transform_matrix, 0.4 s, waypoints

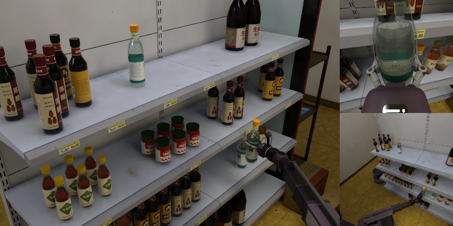R 222 -849 308, 56 -83 2, -83 -56 1, 60. Camera 645 664 1247, 1 -89 -45, -100 0 -1
matrix: -0.004 -0.829 0.560 0.222 0.019 -0.560 -0.828 -0.849 1.000 0.007 0.017 0.308; gripper: 0.060

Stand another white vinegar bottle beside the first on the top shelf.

matrix: -0.003 -0.828 0.560 0.222 0.016 -0.560 -0.828 -0.850 1.000 0.006 0.015 0.415; gripper: 0.050
